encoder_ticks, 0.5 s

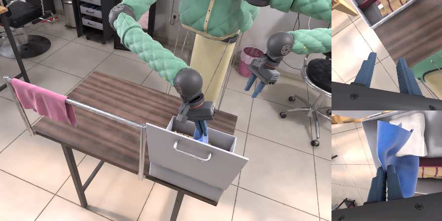R joints 76 -6 -82 67 88 -71 53, 762 406 1019, -12 41 -90, 26 -87 -43, 5. L joints 84 95 -91 139 81 -74 15, 487 457 1071, 17 -9 -98, -49 -87 0, 36. Torso joints 780. Camera 1330 587 1653, -62 -38 -69, -60 80 10
2909,1981,1110,2816,3044,1235,2655,5,3003,3134,1010,3626,2974,1208,2217,36,780

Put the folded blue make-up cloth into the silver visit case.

2908,1969,1110,2803,3040,1236,2655,6,3003,3134,1010,3626,2974,1207,2218,36,780
